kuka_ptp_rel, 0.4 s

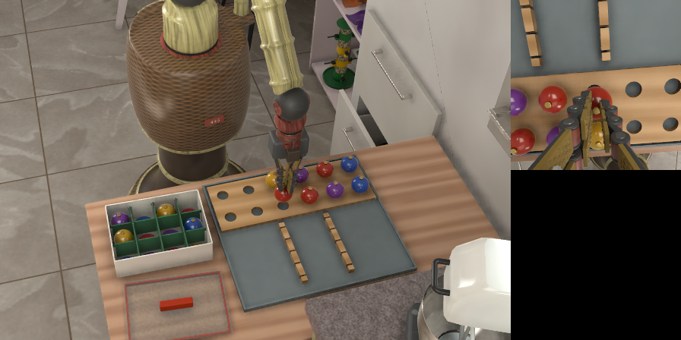R joints -3 27 19 101 0 33 14, 590 32 113, 0 0 -100, -19 -98 0, 10. Torso joints 202. Base. Camera 1717 -641 1557, -61 32 -73, 43 90 3

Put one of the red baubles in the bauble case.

PTP_REL {A1 7.27, A2 -4.04, A3 -1.08, A4 1.44, A5 0.08, A6 3.76, A7 -7.34}
GRIP(7.1)
